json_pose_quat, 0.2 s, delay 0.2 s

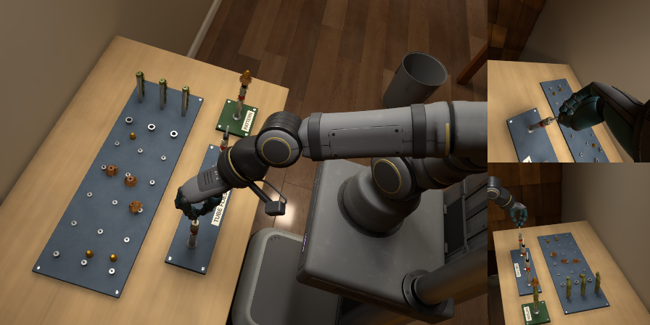R 398 183 162, 0 0 -100, 91 42 0, 4, tips 13 30 105, 20 46 106, 5 47 106. Base. Camera 345 479 802, 0 -55 -84, -95 -25 16
{"arm": {"position": [0.398, 0.183, 0.162], "rotation": [0.001, 0.539, 0.842, -0.001], "gripper": 0.004, "thumb": [0.013, 0.030, 0.105], "index": [0.020, 0.046, 0.106], "middle": [0.005, 0.047, 0.106]}, "base": [0.000, 0.000, 0.000]}

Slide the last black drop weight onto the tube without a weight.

{"arm": {"position": [0.398, 0.184, 0.159], "gripper": 0.000, "thumb": [0.014, 0.036, 0.103], "index": [0.020, 0.042, 0.105], "middle": [0.006, 0.044, 0.105]}, "base": [0.000, 0.000, -0.001]}
